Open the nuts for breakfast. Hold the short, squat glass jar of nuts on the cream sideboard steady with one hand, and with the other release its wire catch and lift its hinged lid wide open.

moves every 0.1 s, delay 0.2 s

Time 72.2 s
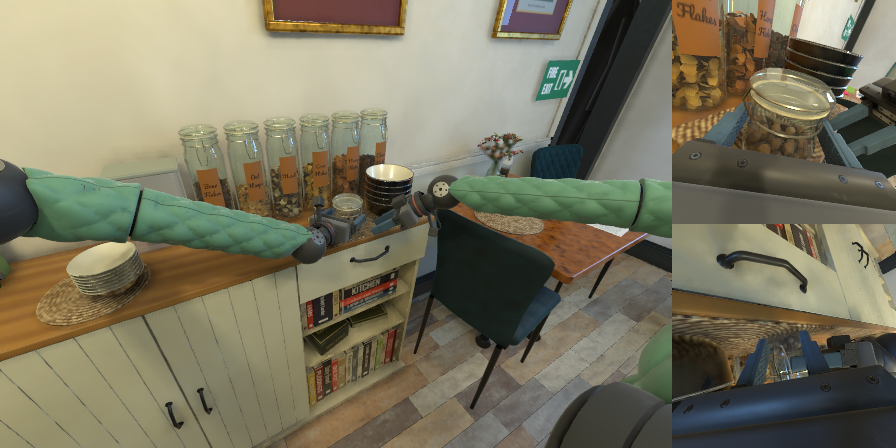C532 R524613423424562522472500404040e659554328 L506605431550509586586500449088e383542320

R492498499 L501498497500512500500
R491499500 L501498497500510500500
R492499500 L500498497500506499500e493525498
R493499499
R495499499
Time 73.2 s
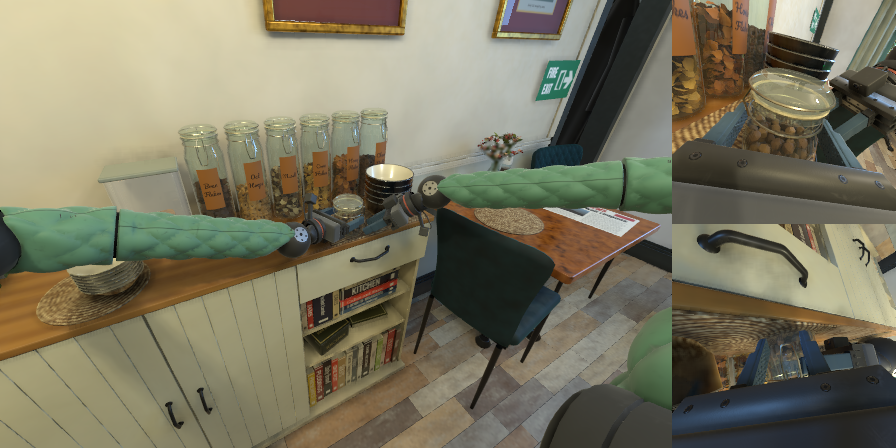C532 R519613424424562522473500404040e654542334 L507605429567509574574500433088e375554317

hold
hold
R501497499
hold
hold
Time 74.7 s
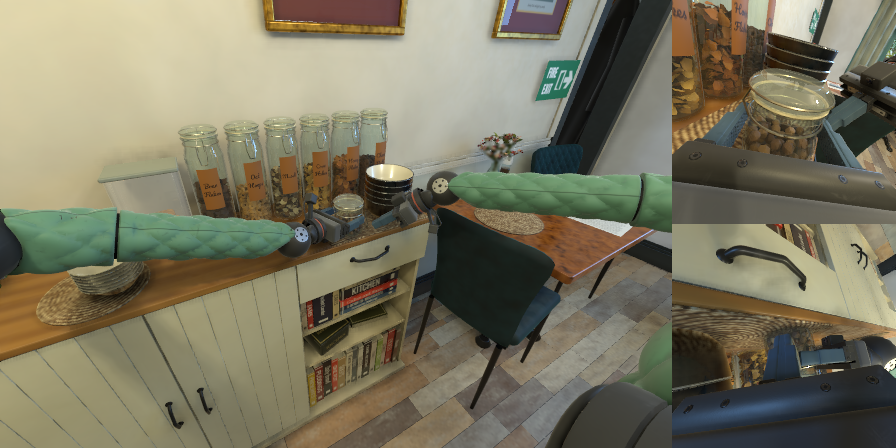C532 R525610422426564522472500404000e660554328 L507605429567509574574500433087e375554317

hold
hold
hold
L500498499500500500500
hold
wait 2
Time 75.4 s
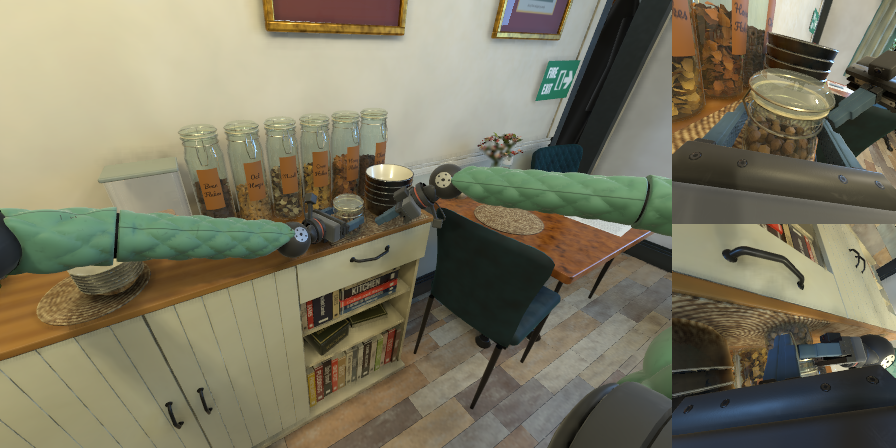C532 R526608422428566521472500404000e660555327 L507605429567509574574501433087e375554317

hold
R500500493500493500540 L497498497
R500503489500485500540 L494498496
R499504487500481500540 L492498494
R499503486500481501540 L491498494
R500503486500481501540 L492498494
R501504486500481501540 L493498495
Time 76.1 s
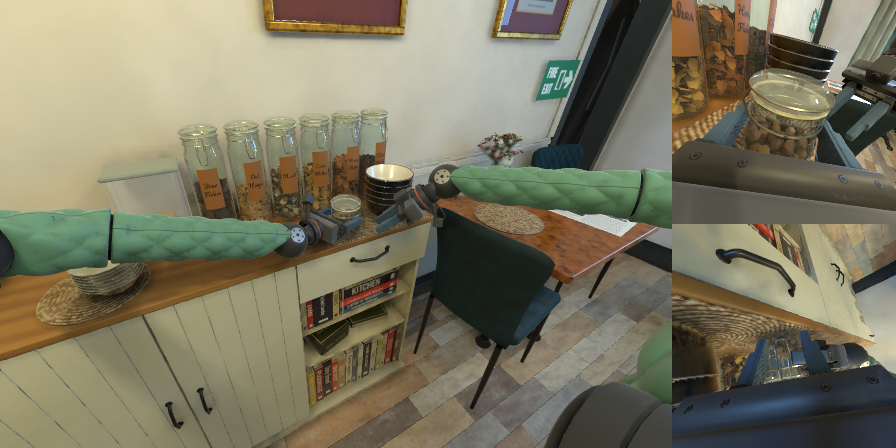C532 R525610418424565504495500400061e658550330 L504605428567509574574501433087e372554316

R501503486500481501529 L496498496
R500503487500482501500
R500501492500488500500
hold
hold
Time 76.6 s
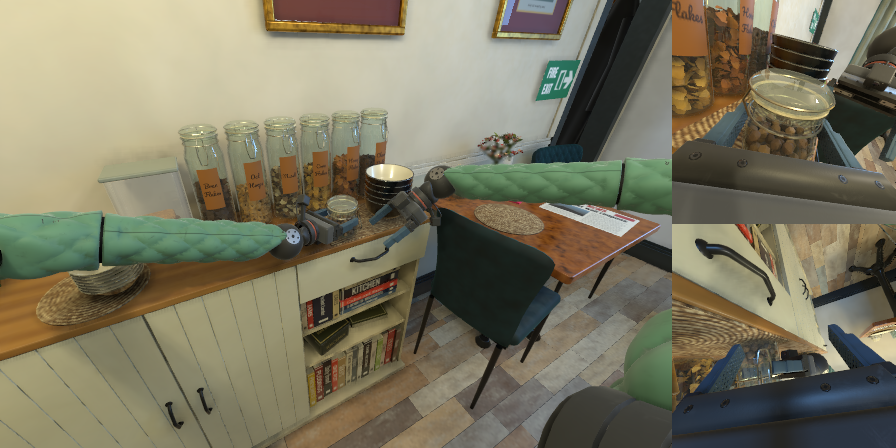C532 R526612413425564482524500403110e654545335 L502605427567509574574501433087e371555315

hold
R493500499
R486501501
R484501501500499500500
R488500500 L499498498
R493499498
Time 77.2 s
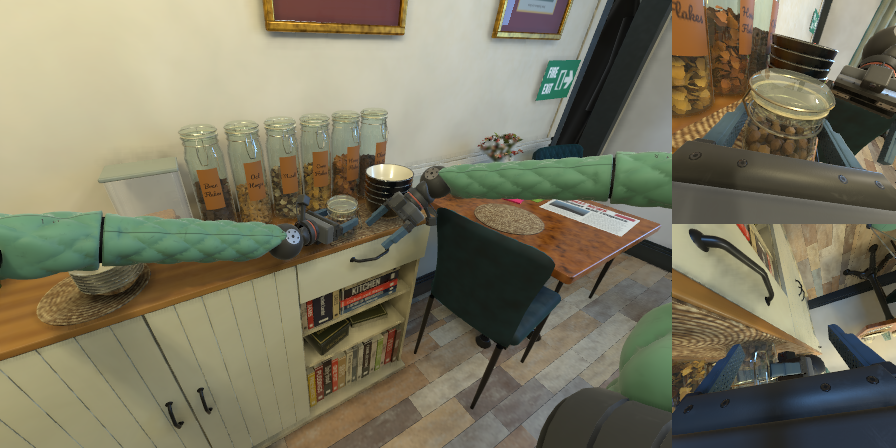C532 R522613413426564480526500403110e649540339 L502605427567509574574501433087e371555315

R496499496
R498498494 L500498498
R498498493
R499498493
R499498493
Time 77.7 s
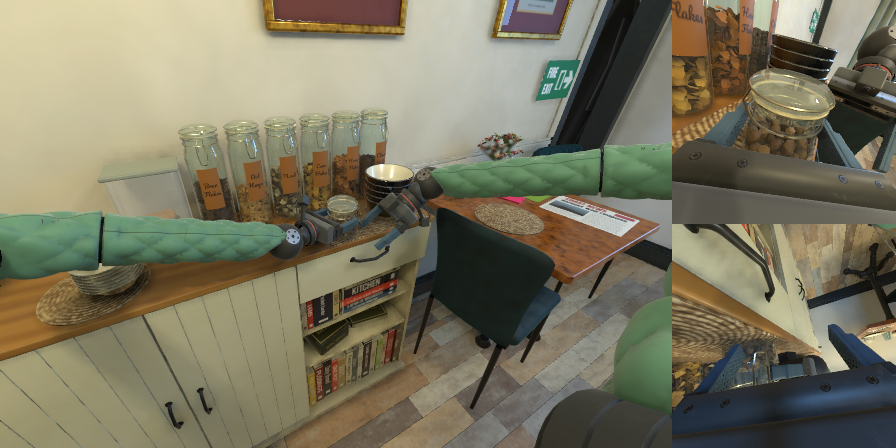C532 R519614412426564480527500404110e648539340 L502605427567509574574501433087e371555314

hold
hold
hold
R500498496 L499498499
R500498495
R502497493
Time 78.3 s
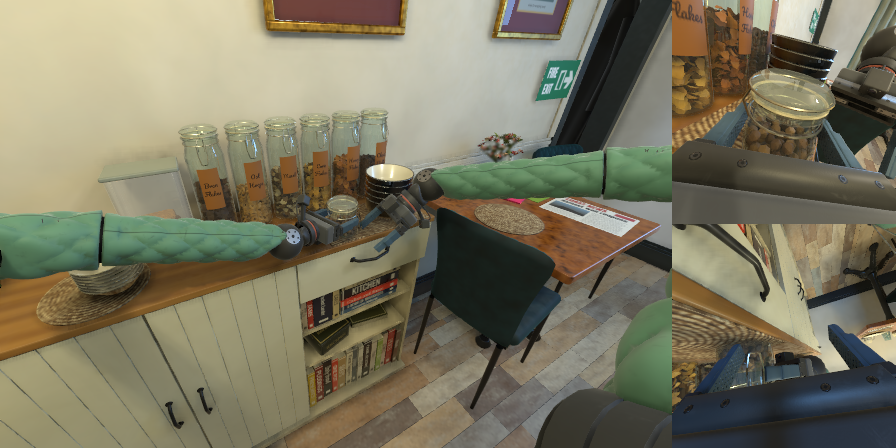C532 R519614411426564480526500404110e649539340 L502605427567509574574501433087e371555314

R504497493
R505496492
R507496492
R508496491
R508496492
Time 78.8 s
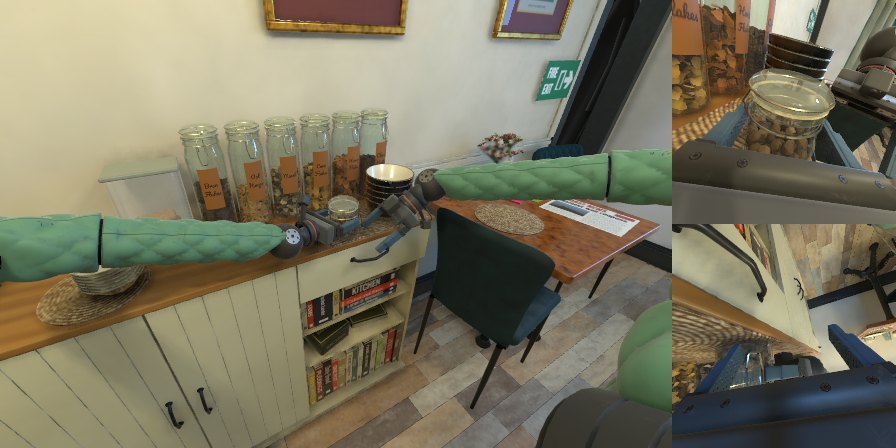C532 R520613409426564480526500403110e651542338 L503604426569509572572499431087e370557314

R508495492 L495500504501496501490
R508495493 L494501505501496501490
R508494493 L495501505501496501490
R506494495
R504496497
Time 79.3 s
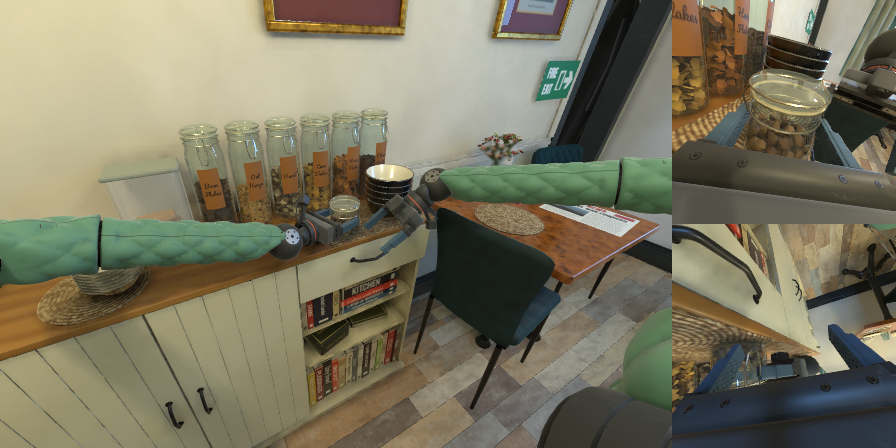C532 R523612407426564480526500403110e655546334 L502604427568508573573500432085e370556315

hold
hold
hold
L499500499499500500500
hold
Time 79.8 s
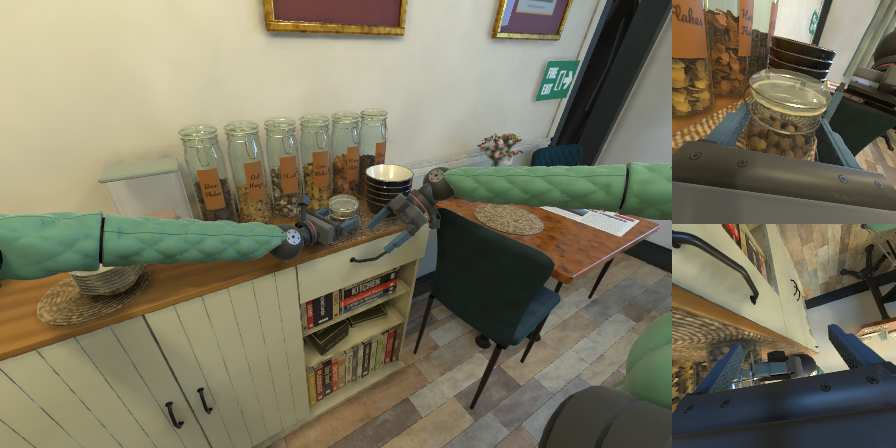C532 R524611407426564480526500404110e655547333 L502604427567508574574501433085e371555315

hold
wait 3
R500497498
hold
hold
hold
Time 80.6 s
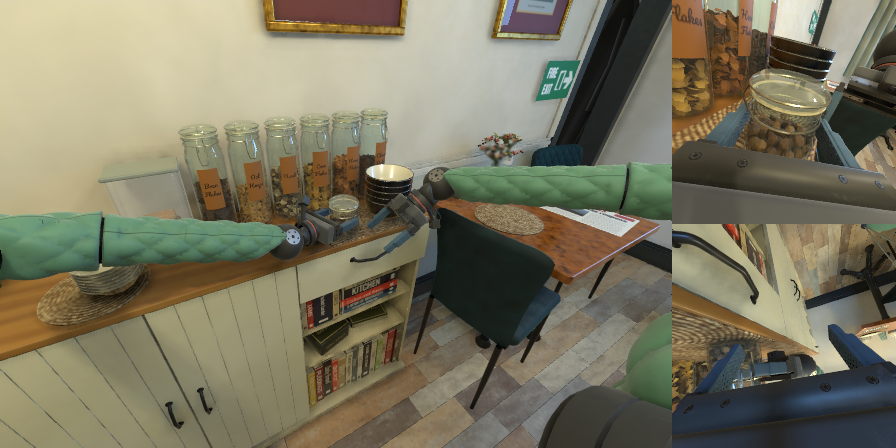C532 R524611407426564480527500404110e655547333 L502604427567508574574501433085e371555315

R497499502502507503460 L499500499499500500513
R495499505503514506460
R496499506503517508460 L500500500499504499500
R496499507503518508460 L501498499499508499500
R496499506503517507470 L500499499499510500500
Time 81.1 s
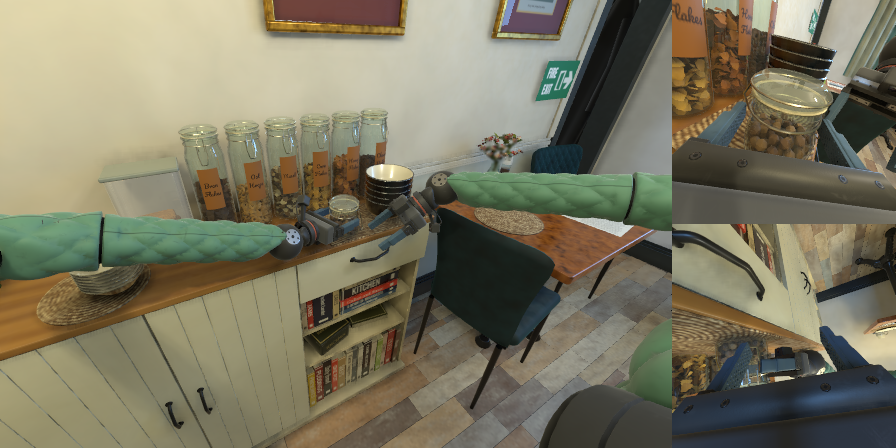C532 R522611409420559494511504401070e659556329 L503604427569508572572501431098e370558314

R496499505503516507500 L501497499500510500500
R497499504503515507500 L503498499501510499500
R497499505503516507500 L503498500501509499500e512600485
R497499506504518508500 L500500500500507500500
R497499507504518508500 L499498500500505500500e518556492
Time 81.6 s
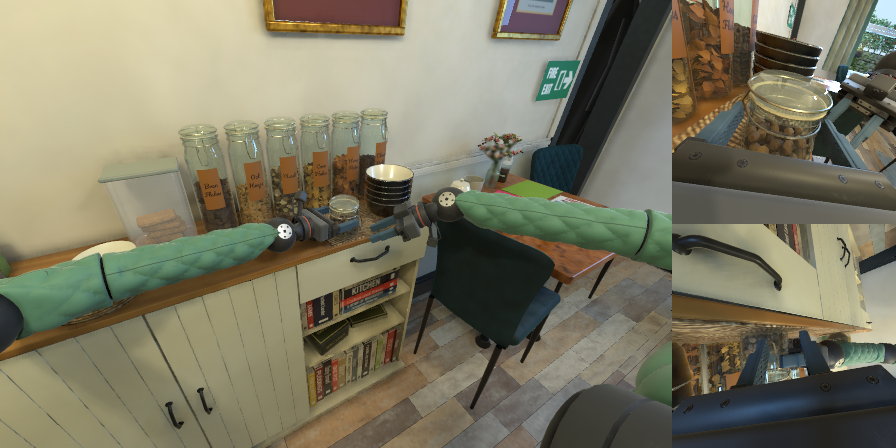C532 R520612413415548521481509402040e664571321 L504605428580508559559500419098e367592309

R498499505503515507500
R498498503502511505500 L501498498
R498498502502509504500
R498498501502508503500
R498498501502508504500e497495506
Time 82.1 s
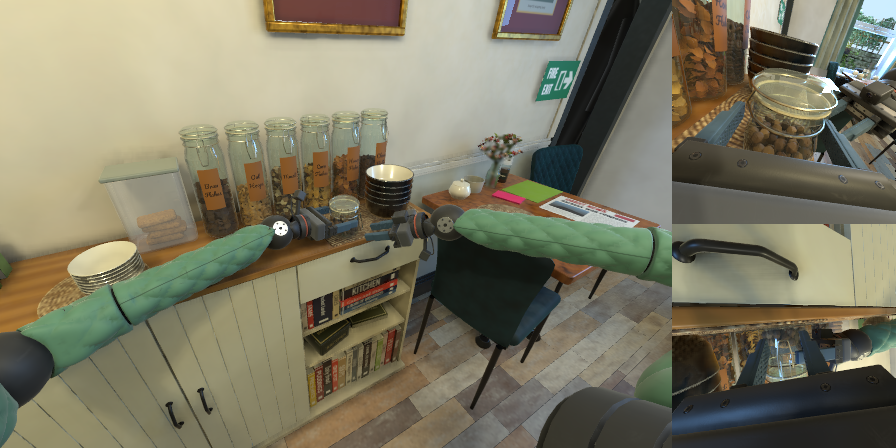C532 R520613417418538542458510410040e665573318 L504605428583509555555500417098e370604307

R499498501502508504500e497504504
R499498501501507503500
R499497501501507503500e498515501
R500498502502507503500e496523500
R500499502502506503500e496525499
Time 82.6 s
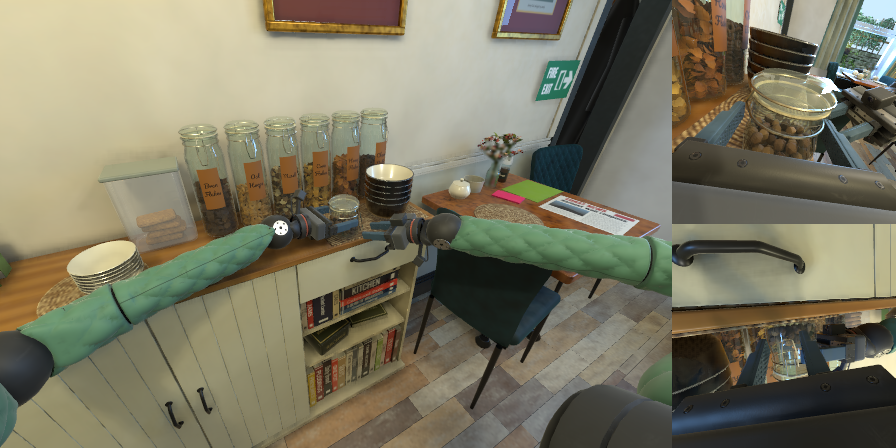C532 R519612419423531555444510417040e665579317 L504605428583508555556500417098e370604307

R500499500501504502500
hold
hold
hold
L501498498500499500460
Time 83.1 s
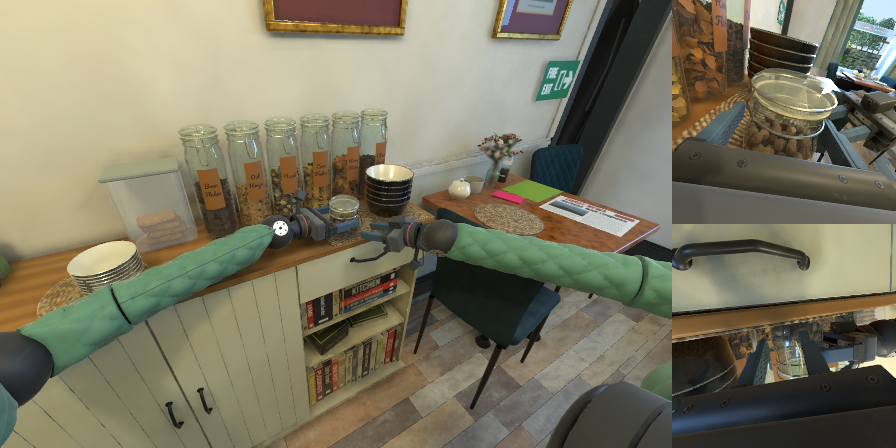C532 R519613420426528561439509421040e664588316 L503605428583508555556500417098e370604307

L502499497500498500460
L502498497500499500460
L501498498500500500460
L500498498500500500490
L501498498500499500490
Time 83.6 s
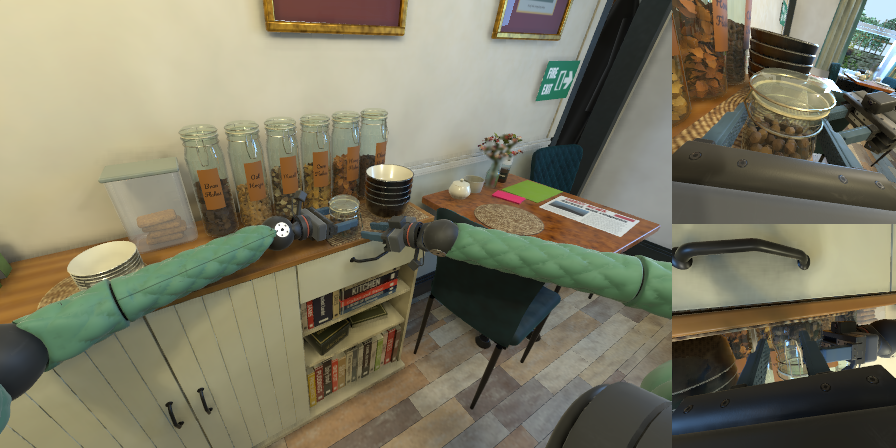C532 R519613420426528561439509421040e664588316 L504605428582508557557500418088e369601307

L501498498500498500490
L502498498500496500500
R499498500 L503498498500494500500
R498499501500499500500 L501498498500493500500
R497500502 L499498498500493501500
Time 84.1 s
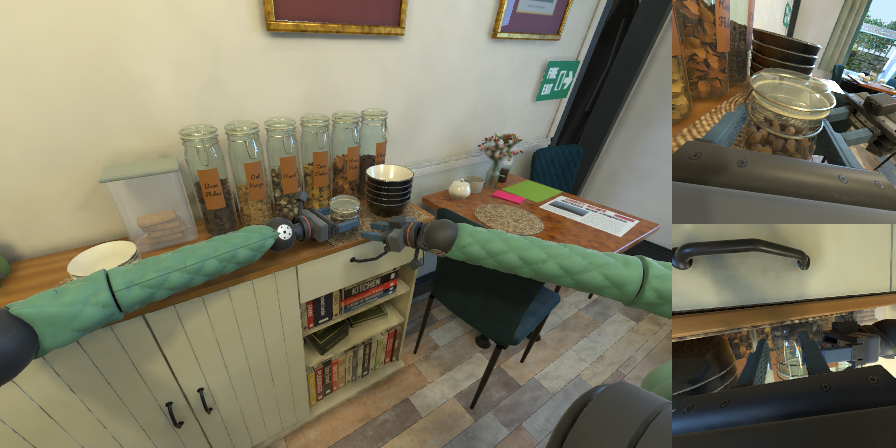C532 R519613420426528561439509421040e664588316 L505605428579508561561500421088e367585311

R496501502 L498498499500494501500
R495500503 L498498499500496501500
R496500502
R497499501
R498499500 L499498499
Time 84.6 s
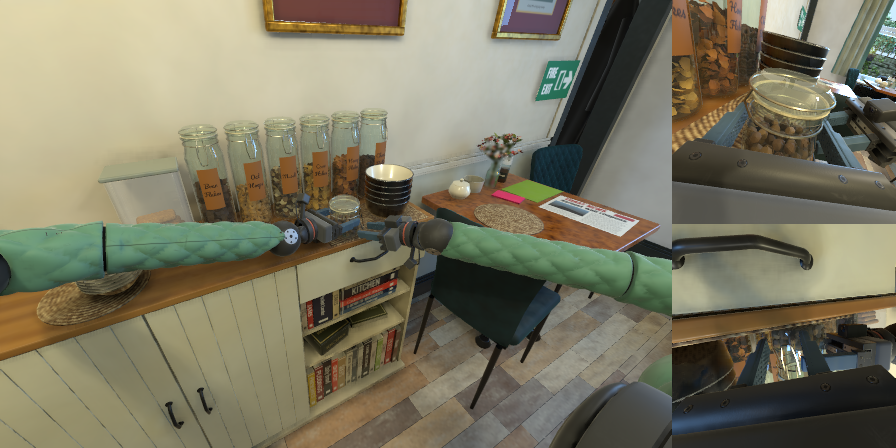C532 R516614422425528560440509421040e662588319 L504605428573508567568500426088e370561314

hold
hold
hold
R500499498500500500460
R500500498
hold
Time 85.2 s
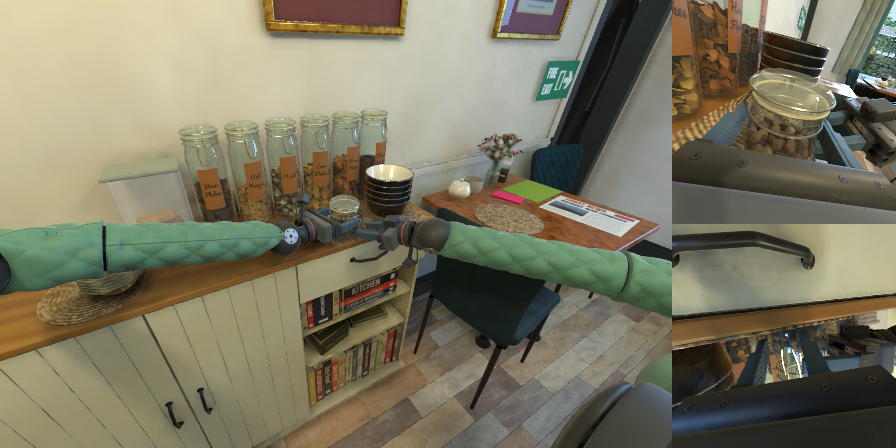C532 R515614423425528560440509421040e661589320 L504605428573508567568500426088e370562314

hold
hold
L499498498500500500500
hold
hold
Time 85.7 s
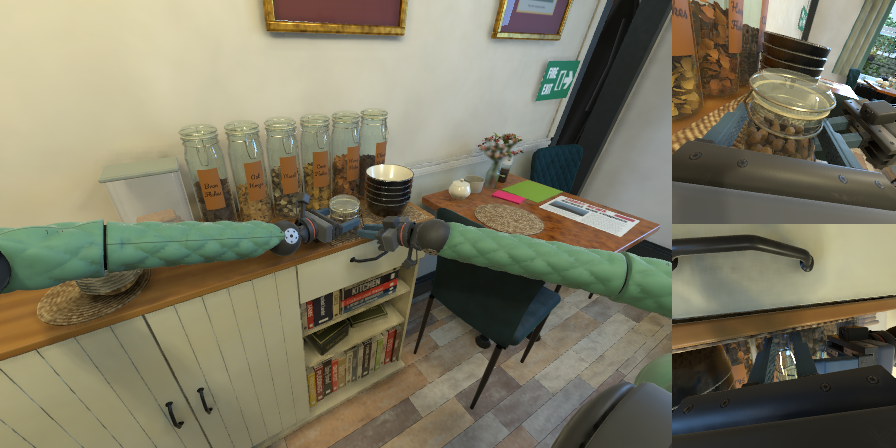C532 R515615423425528560440509420022e661589320 L504605428573508568568500427088e370561315

R502498498
R505497498 L499500498
R508497498 L499501498
R510496498
R511496498 L497501498
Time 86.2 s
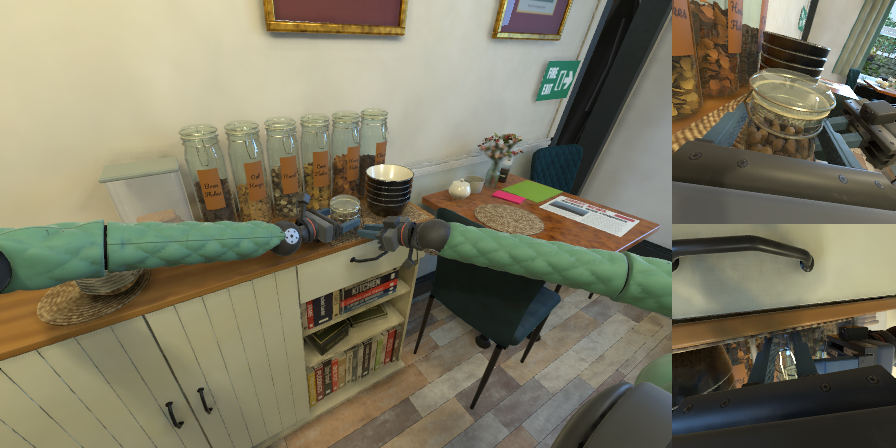C532 R516615422425528559440509420022e662588320 L505605428573508568568500427088e370562315

R512496499
R511496499
R508498499
R508498500
R508499501
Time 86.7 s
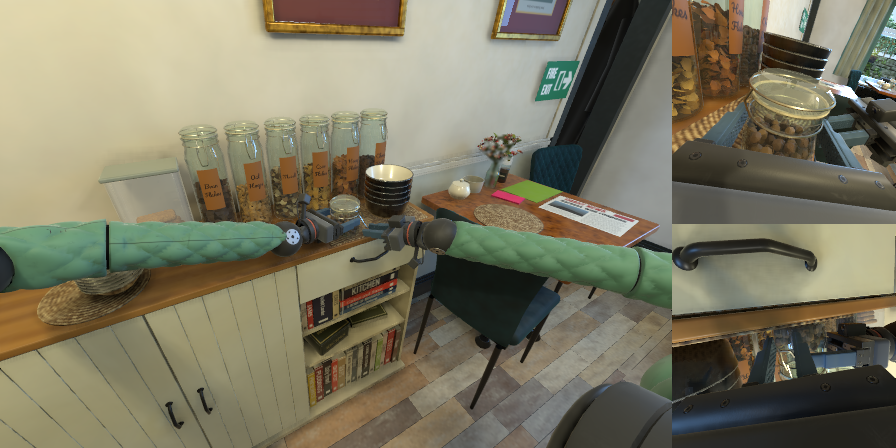C532 R519614422424528559441509420022e664584318 L504605429572507569569500427088e371561315

R508500501
hold
hold
hold
hold
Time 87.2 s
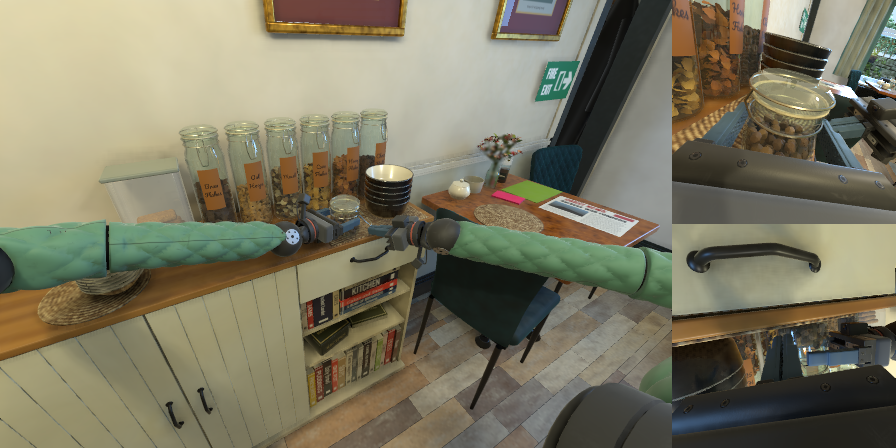C532 R522614423425528560440509420000e665583316 L504605429573508568568500427088e370562315

hold
L500498498500500500500
hold
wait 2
L499498498
R501498498
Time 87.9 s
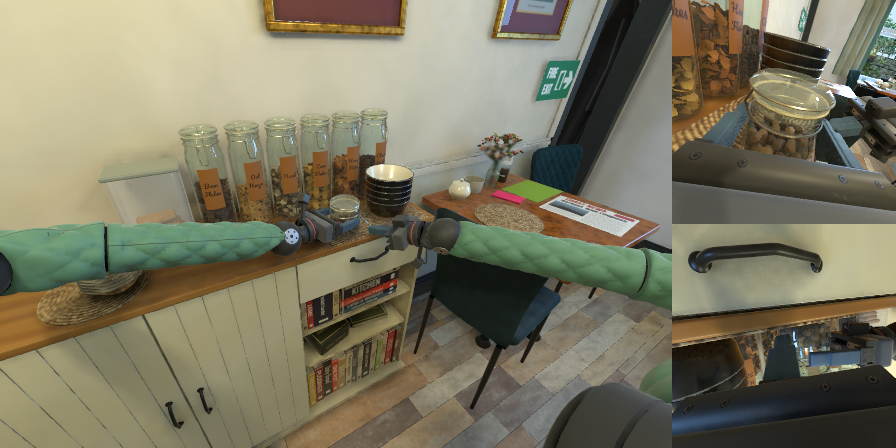C532 R522614422425528560440509421000e665584316 L504605428573508568568500427088e370562315

R498499499
R494500500
R497497500500499499500
R504494498499499498500
R506492496498498497500e502471505
R505492495497498497500e501474505 L500498498
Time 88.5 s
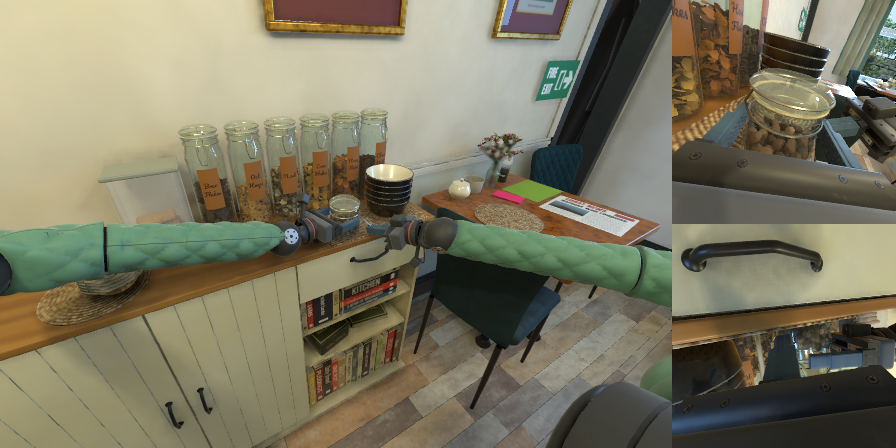C532 R521614423425529559441509420000e664580318 L504605428573508568568500427088e370562314

R504493496497497497500
R503494497497497496500
R503493497498497496500
R503492497497496495500
R504489496494494492500
